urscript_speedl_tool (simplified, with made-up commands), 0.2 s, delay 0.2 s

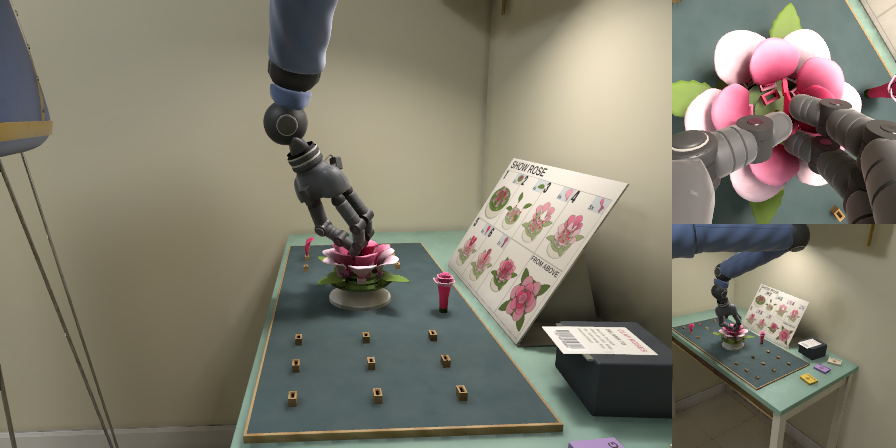R 27 245 860, 44 88 17, 75 -25 -61, 0, tips 0 -5 174, 15 13 178, -15 10 178. Base. Camera 1174, 0 23 97, 100 2 0

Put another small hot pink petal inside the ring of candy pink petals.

speedl(in_tool([0.013, 0.008, -0.033, 0.00, 0.00, 0.00]), a=5)
rq_move(255)
set_thumb([0.000, 0.000, 0.000])
set_index([0.000, 0.000, 0.000])
set_middle([0.000, 0.000, 0.000])
set_base([0.000, 0.000, 0.00])
